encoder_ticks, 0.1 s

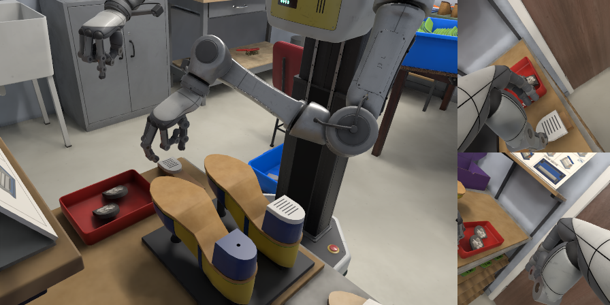R joints 66 74 -72 118 -139 40 -120, 612 -199 1040, 27 12 -96, 88 37 29, 0, tips 22 47 87, 19 51 134, 7 47 80, -11 43 71. L joints 33 15 -56 109 2 -94 65, 568 -10 903, 1 -1 -100, -100 4 -1, 57, tips 13 -15 134, 26 -88 136, 7 -88 135, -11 -43 71. Torso joints 805. Base. Camera 964 565 1345, -61 -58 -54, -71 70 5
2800,2890,1231,3386,469,2506,682,0,22,47,87,19,51,134,7,47,80,-11,43,71,2423,2220,1410,3286,2076,976,2786,57,13,-15,134,26,-88,136,7,-88,135,-11,-43,71,805,0,0,2048

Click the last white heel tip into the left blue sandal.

2800,2889,1231,3385,469,2506,681,0,22,48,87,19,52,134,7,47,80,-11,43,71,2415,2215,1402,3292,2070,968,2789,57,12,-14,134,26,-88,136,7,-88,135,-11,-43,71,805,0,0,2048
